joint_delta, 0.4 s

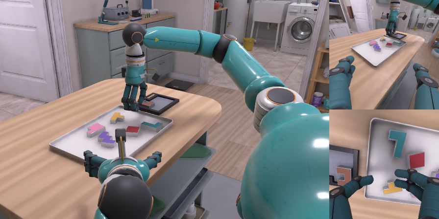R joints 116 94 -71 97 -75 99 127, 502 -378 53, 0 0 -100, 9 100 0, 41, tips 0 -30 130, 12 28 131, -12 28 131. L joints 71 44 -19 142 60 -67 110, 419 -36 96, 36 -87 -34, -93 -38 -2, 126, tips 0 75 145, 12 -74 147, -12 -74 147. Torso joints 352. Base. Camera 216 456 461, 20 -88 -43, -97 -23 1

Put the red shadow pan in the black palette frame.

R496440520589506484555500t500500500i500499500m500499500 L501500500500499499500500 B500500500
